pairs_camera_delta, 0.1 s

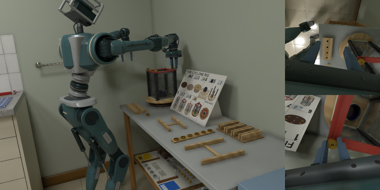R 231 -202 1751, 9 97 23, -75 -9 66, 23. L -119 -275 1870, 8 97 23, 98 -12 18, 58. Base. Camera 1251, -8 -97 -23

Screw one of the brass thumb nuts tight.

R: position x=+0 y=+0 z=+0 grip=-23 | L: position x=+51 y=+10 z=-13 rotation rx=-1.0 ry=-12.6 rz=-3.0 grip=-8 | base forward=+0 left=+0 turn_left=+0.0
